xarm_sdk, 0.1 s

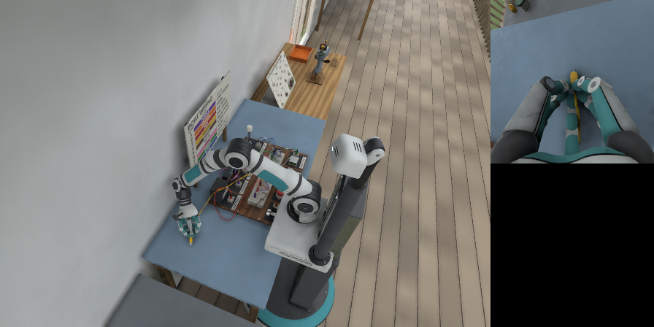R 532 219 831, -42 53 -74, 46 -57 -68, 13, tips 0 -15 147, 14 -4 146, 9 12 146, -9 12 146, -13 -5 146. Base. Camera 70 810 2196, 21 -62 -76, -93 -37 4
arm.set_servo_cartesian([532.1, 218.8, 830.8, -137.3, -0.2, 38.7])
arm.set_gripper_position(72)
arm.move_thumb(0.0, -14.7, 146.8)
arm.move_index(13.6, -4.3, 146.4)
arm.move_middle(8.6, 12.1, 146.5)
arm.move_ring(-8.6, 11.6, 146.2)
arm.move_little(-13.4, -4.7, 146.4)
base.move(0.0, 0.0, 0.0)

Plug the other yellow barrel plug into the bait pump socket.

arm.set_servo_cartesian([532.2, 218.7, 830.7, -137.4, -0.2, 38.7])
arm.set_gripper_position(71)
arm.move_thumb(0.0, -14.1, 146.6)
arm.move_index(13.7, -4.9, 146.2)
arm.move_middle(7.9, 11.4, 146.2)
arm.move_ring(-8.7, 11.6, 146.2)
arm.move_little(-13.0, -4.6, 146.3)
base.move(-0.1, 0.0, 0.0)
